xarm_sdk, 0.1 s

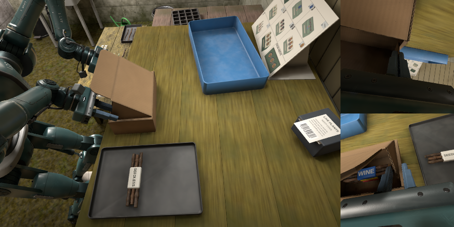R 435 -121 971, 79 -13 -59, -15 -99 0, 22. L 470 104 970, 82 -13 -56, 17 99 0, 2. Base. Camera 584 -596 1515, 5 62 -78, 98 -18 -8
right.set_servo_cartesian([435.4, -121.0, 971.2, 179.6, -53.5, -8.5])
right.set_gripper_position(172)
left.set_servo_cartesian([470.4, 103.9, 970.5, 179.5, 55.7, 170.1])
left.set_gripper_position(17)
base.move(0.0, 0.0, 0.0)

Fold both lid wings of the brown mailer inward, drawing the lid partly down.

right.set_servo_cartesian([436.0, -120.8, 971.7, 179.6, -53.3, -8.5])
left.set_servo_cartesian([471.0, 104.7, 967.4, 179.6, 54.4, 170.4])
left.set_gripper_position(37)
base.move(0.0, -0.2, 0.0)
